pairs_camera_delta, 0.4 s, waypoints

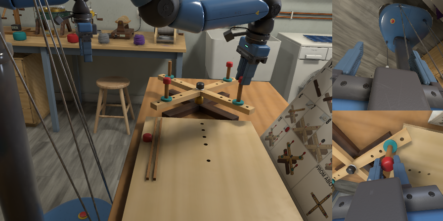R 246 -102 887, -15 84 53, 29 54 -79, 25. L -304 -209 1054, -3 91 42, 39 40 -83, 94. Base. Camera 438, 3 -91 -42

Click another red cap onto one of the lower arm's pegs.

R: position x=-2 y=+4 z=+5 rotation rx=-0.3 ry=+0.1 rz=-0.2 grip=-25 | L: position x=+0 y=+0 z=+0 | base forward=+0 left=+0 turn_left=+0.0
